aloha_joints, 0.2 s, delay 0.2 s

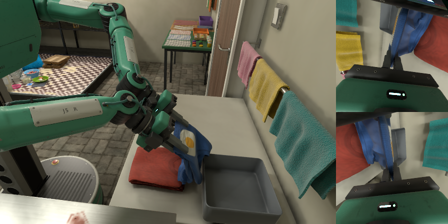R joints 75 45 -92 92 27 -50 -17, 777 -260 168, 79 0 -62, 62 0 79, 8. L joints 87 -9 -114 61 41 -61 6, 774 -145 173, 79 0 -61, -61 0 -79, 8. Torso joints 685. Base. Camera 770 -678 571, -7 83 -55, 99 11 3
[1.521, -0.154, -1.984, 1.071, 0.707, -1.063, 0.108, 0.08, 1.302, 0.781, -1.611, 1.612, 0.479, -0.881, -0.291, 0.07, 0.685, 0.000, 0.000, 0.000]

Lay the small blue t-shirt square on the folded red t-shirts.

[1.509, -0.136, -1.994, 1.160, 0.661, -1.115, 0.177, 0.06, 1.266, 0.816, -1.614, 1.687, 0.415, -0.906, -0.236, 0.06, 0.685, 0.000, 0.000, 0.000]
